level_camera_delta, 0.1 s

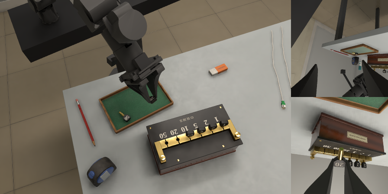R -13 520 300, 50 65 -57, 76 -2 65, 19. L 34 494 740, -44 60 -66, 89 22 -40, 75. Camera 648, -4 87 50, 100 5 0

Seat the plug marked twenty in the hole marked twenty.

R525488469488498490490 L500500500
